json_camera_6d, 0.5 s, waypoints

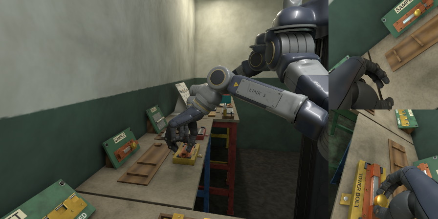R 107 136 986, 1 99 17, -61 14 -78, 18, tips 15 30 124, 23 62 125, 5 63 125, -10 43 56, -22 42 51. L 55 117 681, 1 98 17, 97 4 -26, 25, tips 15 -26 125, 24 -67 125, 7 -66 125, -10 -41 66, -21 -39 60. Base. Camera 1192, -1 -99 -17
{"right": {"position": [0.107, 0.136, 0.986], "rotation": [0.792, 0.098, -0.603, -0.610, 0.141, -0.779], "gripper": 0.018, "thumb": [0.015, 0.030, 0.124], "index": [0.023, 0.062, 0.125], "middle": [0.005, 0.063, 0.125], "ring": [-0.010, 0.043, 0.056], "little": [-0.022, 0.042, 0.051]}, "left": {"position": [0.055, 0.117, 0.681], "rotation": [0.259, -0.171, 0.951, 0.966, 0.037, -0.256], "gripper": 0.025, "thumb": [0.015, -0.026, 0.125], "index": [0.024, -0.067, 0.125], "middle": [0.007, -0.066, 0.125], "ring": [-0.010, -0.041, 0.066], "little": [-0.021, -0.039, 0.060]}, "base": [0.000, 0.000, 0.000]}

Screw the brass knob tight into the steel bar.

{"right": {"position": [0.104, 0.136, 0.988], "rotation": [-0.077, 0.174, -0.982, -0.997, -0.003, 0.078], "gripper": 0.004, "thumb": [0.017, 0.049, 0.118], "index": [0.022, 0.053, 0.122], "middle": [0.005, 0.052, 0.121], "ring": [-0.010, 0.042, 0.056], "little": [-0.021, 0.041, 0.051]}, "left": {"position": [0.055, 0.117, 0.681], "rotation": [0.259, -0.171, 0.951, 0.966, 0.037, -0.256], "gripper": 0.025, "thumb": [0.015, -0.025, 0.125], "index": [0.023, -0.067, 0.125], "middle": [0.007, -0.066, 0.125], "ring": [-0.010, -0.041, 0.066], "little": [-0.021, -0.039, 0.060]}, "base": [0.000, 0.000, 0.000]}
